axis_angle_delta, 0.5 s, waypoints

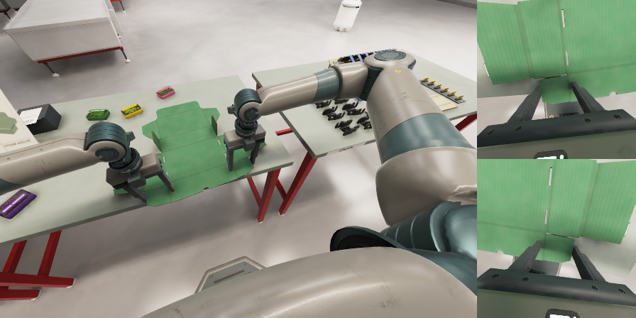R 496 -160 17, -1 7 -100, 8 -99 -7, 82. L 472 152 17, 1 -6 -100, 9 -99 6, 81. Base. Camera 127 -24 556, 58 -19 -79, -32 -95 0

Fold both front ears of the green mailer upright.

right position: -0.2 2.2 4.8; rotation: 1.00 0.04 0.04 5.3; gripper: 7.7
left position: 0.1 -2.3 4.8; rotation: -1.00 -0.09 0.01 5.3; gripper: 7.7
base: 0.0 0.0 0.0
